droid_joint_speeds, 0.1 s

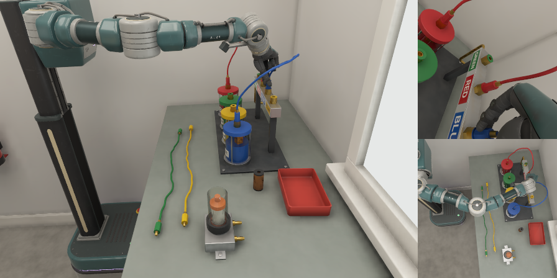R joints 87 28 -88 49 111 -56 -67, 748 -127 1033, 28 -9 -96, 27 96 -1, 6, tips 6 33 124, 22 50 124, 10 57 125, -10 43 56, -22 42 51. Torso joints 753. Base. Camera 539 -1079 1356, 0 87 -49, 100 -2 -5

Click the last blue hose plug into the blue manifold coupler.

[0.00, -0.01, 0.00, -0.02, 0.00, 0.00, -0.01, 1.00, -0.012, -0.141, 0.050, 0.007, 0.096, 0.026, 0.005, 0.095, 0.030, 0.000, -0.005, 0.020, 0.005, -0.005, 0.020, 0.000, 0.000, 0.000, 0.00]
